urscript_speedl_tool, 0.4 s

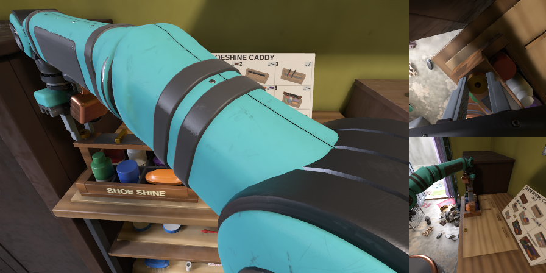R -311 280 447, 0 100 0, 51 0 86, 27. Camera 1245, -1 55 83, 100 1 0

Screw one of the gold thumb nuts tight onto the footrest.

speedl(in_tool([0.001, -0.001, 0.000, 0.00, 0.00, 0.00]), a=5)
rq_move(160)
